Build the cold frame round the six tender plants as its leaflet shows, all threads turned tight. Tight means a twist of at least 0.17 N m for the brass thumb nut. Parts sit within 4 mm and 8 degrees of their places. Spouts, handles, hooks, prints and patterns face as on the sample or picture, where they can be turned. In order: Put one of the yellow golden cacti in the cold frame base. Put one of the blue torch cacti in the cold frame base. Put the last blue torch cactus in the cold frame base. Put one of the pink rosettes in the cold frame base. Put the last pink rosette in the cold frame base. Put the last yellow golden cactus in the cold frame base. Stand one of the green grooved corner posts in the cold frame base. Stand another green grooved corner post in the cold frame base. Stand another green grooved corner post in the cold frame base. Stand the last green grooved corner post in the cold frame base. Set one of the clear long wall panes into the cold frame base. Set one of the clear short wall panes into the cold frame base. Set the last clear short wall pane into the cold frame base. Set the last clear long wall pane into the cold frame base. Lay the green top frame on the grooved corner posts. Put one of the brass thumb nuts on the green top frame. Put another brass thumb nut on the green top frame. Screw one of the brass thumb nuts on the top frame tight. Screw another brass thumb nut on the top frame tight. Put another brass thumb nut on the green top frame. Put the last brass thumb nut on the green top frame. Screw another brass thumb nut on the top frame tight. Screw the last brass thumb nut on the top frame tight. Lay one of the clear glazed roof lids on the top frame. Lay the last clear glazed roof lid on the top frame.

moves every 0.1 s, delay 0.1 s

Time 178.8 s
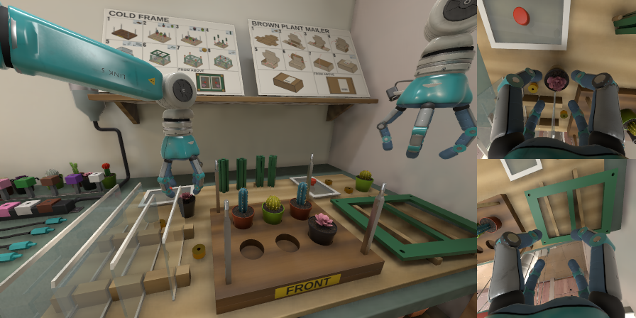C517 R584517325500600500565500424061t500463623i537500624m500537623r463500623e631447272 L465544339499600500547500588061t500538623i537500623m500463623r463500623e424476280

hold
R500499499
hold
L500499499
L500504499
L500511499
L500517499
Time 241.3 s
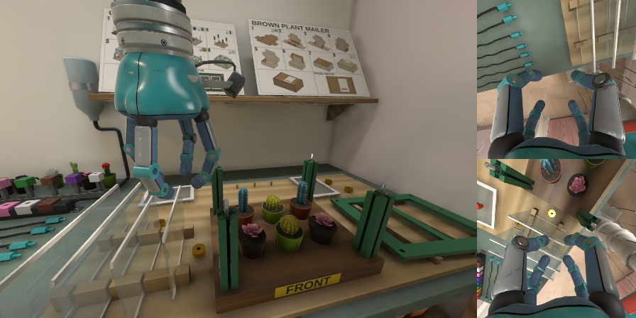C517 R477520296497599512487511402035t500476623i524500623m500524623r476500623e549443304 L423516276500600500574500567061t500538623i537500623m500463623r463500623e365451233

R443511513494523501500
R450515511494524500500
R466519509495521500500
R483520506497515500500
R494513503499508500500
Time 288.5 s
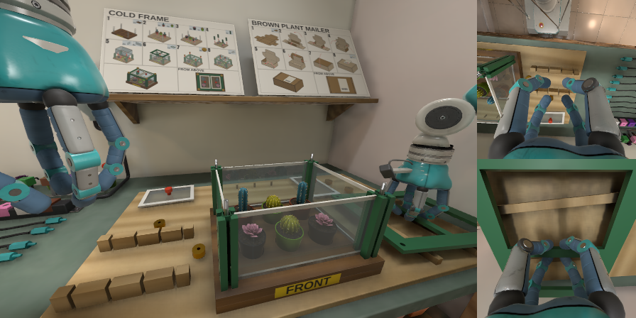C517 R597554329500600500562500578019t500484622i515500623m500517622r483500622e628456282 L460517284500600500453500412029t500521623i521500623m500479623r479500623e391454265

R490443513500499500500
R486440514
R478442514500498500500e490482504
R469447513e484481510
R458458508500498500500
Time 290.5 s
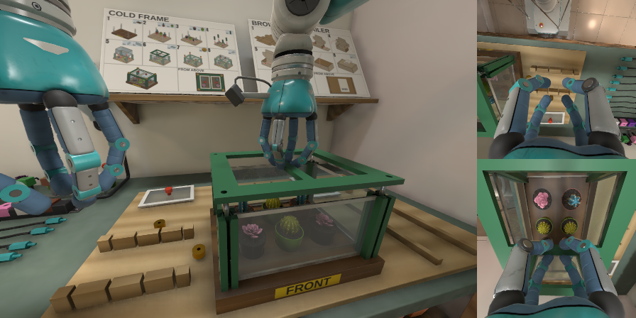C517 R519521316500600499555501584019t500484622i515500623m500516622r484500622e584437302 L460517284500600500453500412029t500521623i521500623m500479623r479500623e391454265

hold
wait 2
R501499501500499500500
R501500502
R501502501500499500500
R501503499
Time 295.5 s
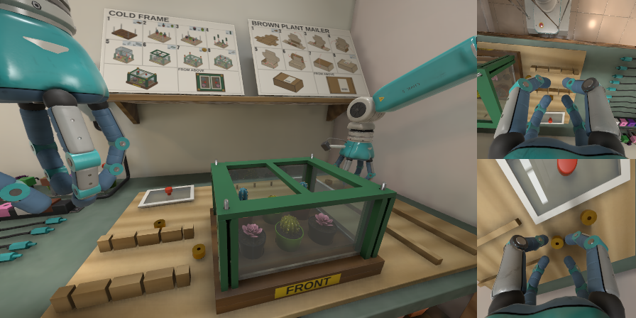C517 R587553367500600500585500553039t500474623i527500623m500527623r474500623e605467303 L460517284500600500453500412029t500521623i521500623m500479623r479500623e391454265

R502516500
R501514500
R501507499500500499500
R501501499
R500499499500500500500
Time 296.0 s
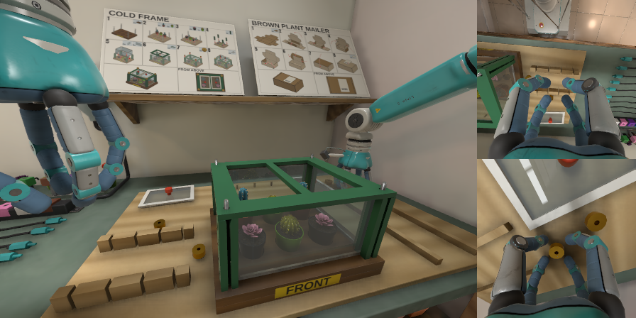C517 R588560367500600500585500553039t500474623i527500623m500527623r474500623e604472304 L460517284500600500453500412029t500521623i521500623m500479623r479500623e391454265

hold
Rt500504500i496500500m500497500r503500500
Rm500496500r504500500
Rt500504500i495500500
Rt500504500i495500500m500496500r504500500
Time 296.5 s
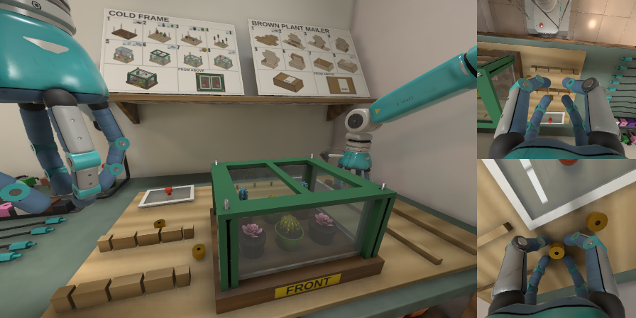C517 R588560367500600500585500553034t500477623i524500623m500525623r476500623e604472305 L460517284500600500453500412029t500521623i521500623m500479623r479500623e391454265

Rt500504500i495500500m500496500r504500500
Rt500504500i495500500r504500500
Rt500504500i495500500m500496500r504500500
Rt500504500i495500500m500496500r504500500
Rt500504500i495500500m500496500r504500500
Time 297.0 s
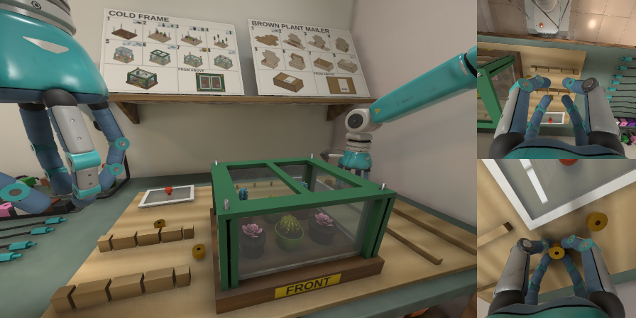C517 R588560367500600500585500553023t500483623i518500623m500520623r481500623e604472305 L460517284500600500453500412029t500521623i521500623m500479623r479500623e391454265

Rt500501500i499500500m500496500r504500500
Rt500503498i494500497m500495498r505500498
Rt500508496i488500493m500489494r511500494
R500497499t500510495i485500492m500487493r513500493
R499489499500499500500t500507496i489500494m500490495r510500494
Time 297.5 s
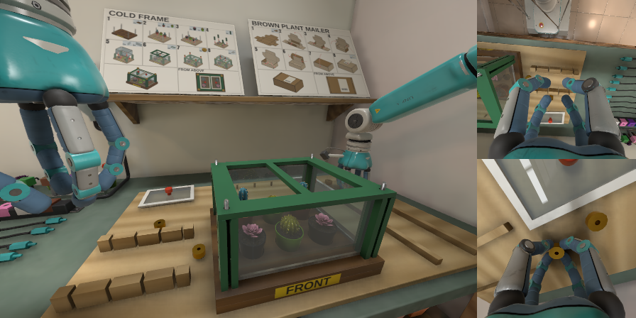C517 R588560367500600500585500553018t500485623i515500623m500517623r483500623e604472305 L460517284500600500453500412029t500521623i521500623m500479623r479500623e391454265

R496479498500496500500i489500495r510500495
R490468494500486500500
R483458489500476500500
R475454482500466500500e508467489
R469455475500459500500
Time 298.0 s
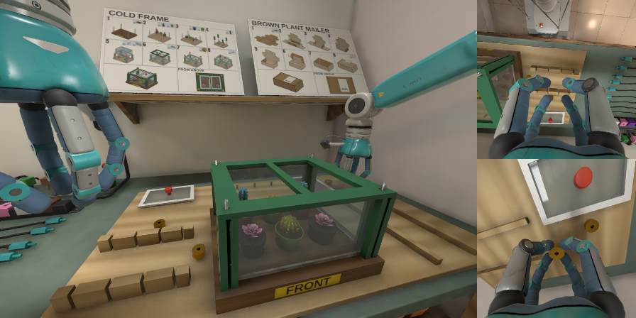C517 R584547364500600500573500568018t500485622i515500623m500517622r484500622e606463302 L460517284500600500453500412029t500521623i521500623m500479623r479500623e391454265

R464458470500460500500
R462460467499464500500t500508497i488500494m500489495r512500495
R461464466499463500500t500508496i487500493m500488494r512500494
R460468465499461500500t500509495i485500492m500486493r514500493
R457473463499466501500t500510495r515500493e494483497
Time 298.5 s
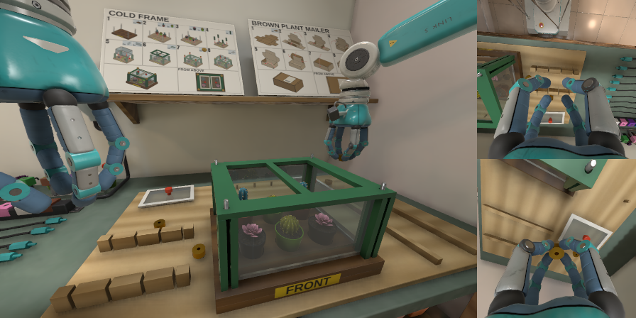C517 R565526349501600500509500600018t500486622i515500623m500517622r484500622e610449296 L460517284500600500453500412029t500521623i521500623m500479623r479500623e391454265

R455478461500474501500i485500492e488483500
R454482460500477500500
R453485460500477500500
R452488461500476501500
R452491461500475501500e471491510
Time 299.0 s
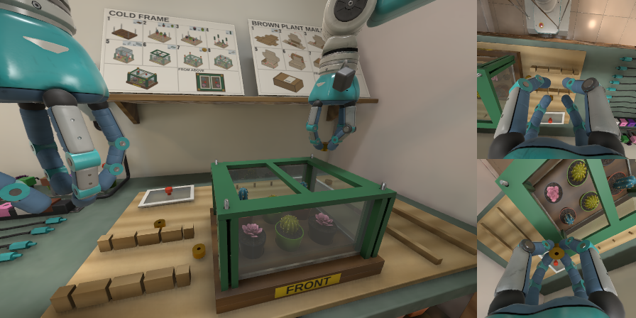C517 R541515328500600500457500590017t500486622i515500623m500517622r484500622e603441297 L460517284500600500453500412029t500521623i521500623m500479623r479500623e391454265

R452494460499475500500e466490510
R451495460500476500500e461492510
R451497460500477500500e457495510
R452499460500476501500e454497509
R454503461500473501500e454500507
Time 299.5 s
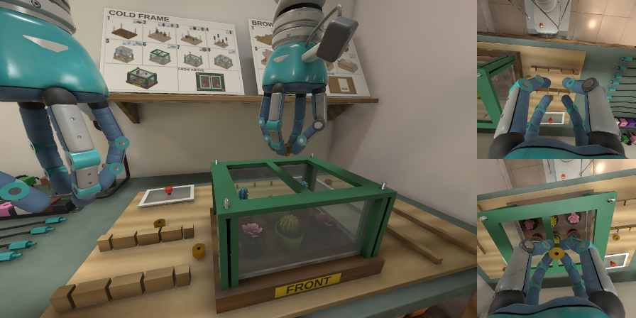C517 R514512307500600500422500562017t500486622i515500623m500517622r484500622e584437302 L460516284500600500453500412029t500521623i521500623m500479623r479500623e391454265

R459506463500472500500e455504505
R470510472500474500500e465508505
R482512482500478500500e477509504
R493509492500487501500
R498504497500495501500
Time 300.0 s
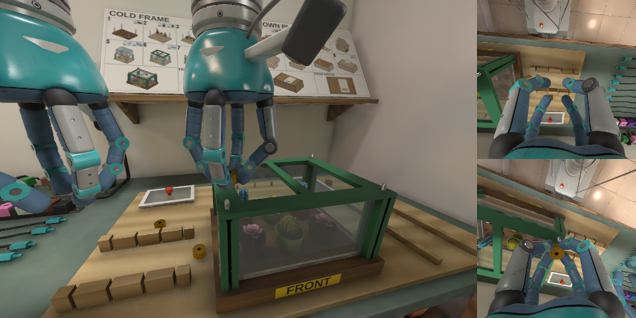C517 R497516291500600500403500522017t500486622i515500623m500517622r484500622e563439305 L460517284500600500453500412029t500521623i521500623m500479623r479500623e391454265

R500500499
R501500499
hold
hold
hold
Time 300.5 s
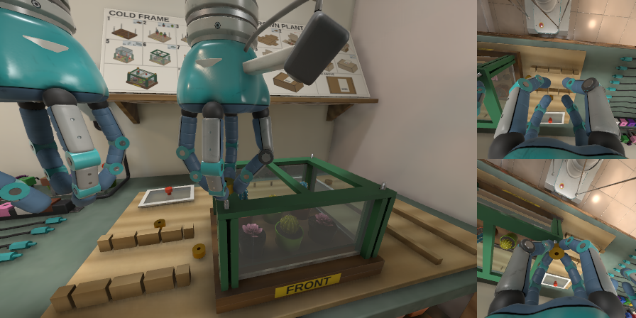C517 R495519290499600500401499514017t500486622i515500623m500517622r484500622e562440305 L460517284500600500453500412029t500521623i521500623m500479623r479500623e391454265

hold
R501500499501500499500
R502502500501500498500
R502503500
R501504500
R500503499
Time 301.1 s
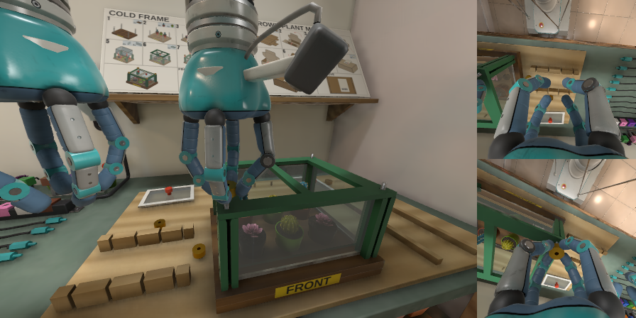C517 R496520290501600501401501514017t500486622i515500623m500517622r484500622e562441305 L460517284500600500453500412029t500521623i521500623m500479623r479500623e391454265

R500503499
R500503499
R500503499r515499492
R500502499
hold
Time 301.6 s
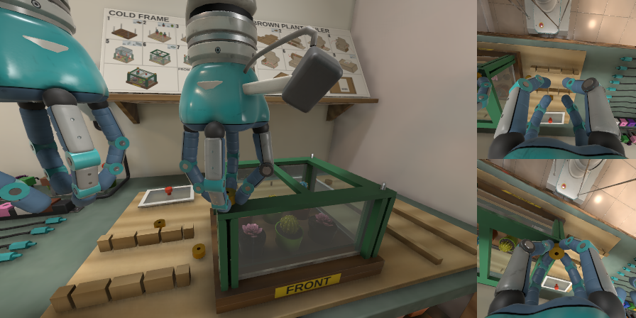C517 R496522290501600501401501514017t500486622i515500622m500517622r484500622e561442306 L460517284500600500453500412029t500521623i521500623m500479623r479500623e391454265

R501499499
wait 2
Rt500505498i492500496m500492496r509500496
R501498499t500501500i499500500m500499500r501500500
R501497499t500499500i501500500m500501500r499500500
R501495499t500497500i502500500m500502500r497500500
R501489499t500496499i503500499m500503499r497500499
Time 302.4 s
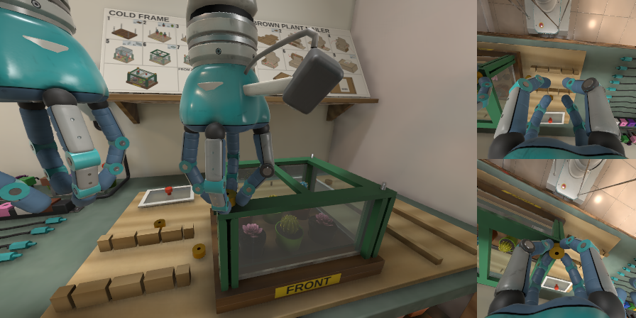C517 R496522290501600501401501514020t500485623i516500623m500518623r483500623e561442306 L460517284500600500453500412029t500521623i521500623m500479623r479500623e391454265

R501482499501503500500t500493500i507500500m500506500r494500500
R503481501501510501500t500494500m500506500
R508485504501519501500t500495501m500503501e511487494
R519489515501531502500i503500500e523487494
R530491527501539502500r499500500e535491495
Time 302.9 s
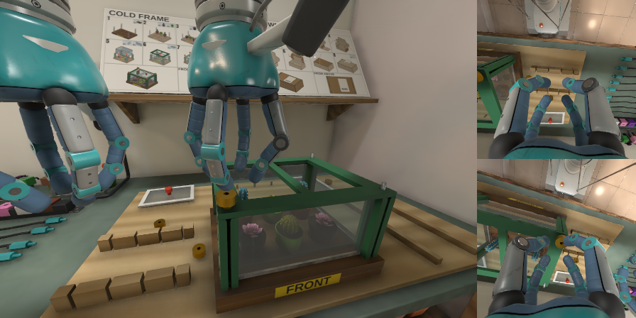C517 R499515292500600502406499534034t500477623i523500623m500525623r477500623e565437304 L460516284500600500453500412029t500521623i521500623m500479623r479500623e391454265

R538492536501541503500e544496495
R542494541501540503500e546499493
R543495543500539503500e544501491
R543496542500539503500e539503490
R543499542500542503500e534505490
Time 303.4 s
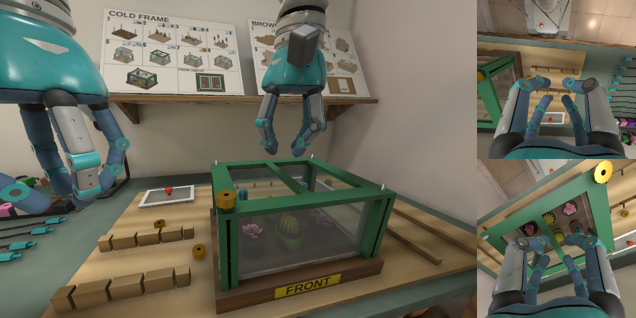C517 R519512313497600504456495589035t500476623i524500623m500524623r476500623e587435300 L460517284500600500453500412029t500521623i521500623m500479623r479500623e391454265

R543501542500544503500e530507491
R543505542500541503500e526508492
R543508542500537503500e521510494
R543513542500534503500e517512497
R542516541500534503500
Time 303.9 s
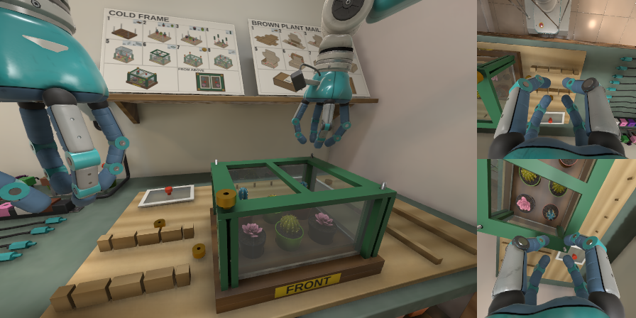C517 R542515336495600506529496596035t500476623i524500623m500524623r476500623e603439296 L460516284500600500453500412029t500521623i521500623m500479623r479500623e391454265

R541520540500538504500
R540524538499543505500
R538527537499543505500
R537529536499541505500e497518509
R535531536499542505500
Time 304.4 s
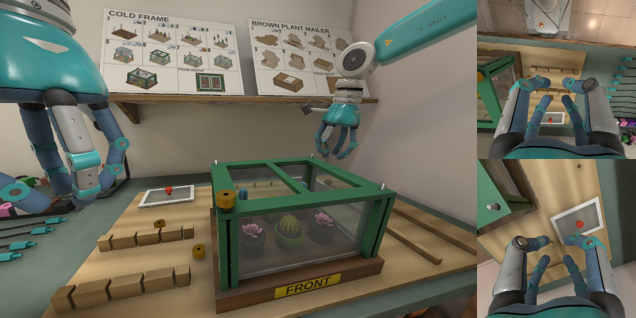C517 R564528358492599509587502550035t500476623i525500623m500524623r476500623e608448297 L460517284500600500453500412029t500521623i521500623m500479623r479500623e391454265

R533533536499543505500
R529535534498543506500
R524533531498542506500
R515528525499534505500
R507521517499524503500
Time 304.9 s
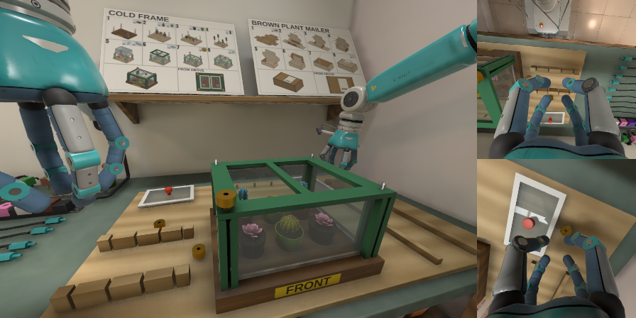C517 R579547377490599511596513474035t500476623i525500623m500524623r476500623e602464305 L460517284500600500453500412029t500521623i521500623m500479623r479500623e391454265

R502511509500513502500
R500504503500505501500
hold
hold
hold
R500506501
